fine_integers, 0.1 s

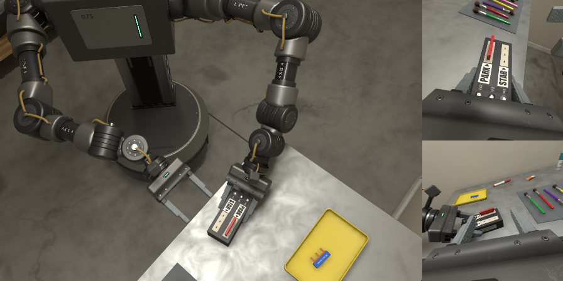R 711 224 107, 68 68 -28, 71 -71 0, 76. L 706 322 20, 65 -46 -60, -58 -82 0, 65. Camera 1009 271 1026, -46 0 -89, 7 100 -3
71112,22449,10680,-20328,-8385,-15267,7600,70610,32204,1995,24722,-7879,12313,6484

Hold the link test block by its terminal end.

71079,22418,10714,-20323,-8387,-15268,7600,70245,29473,2067,23857,-9237,11888,5482
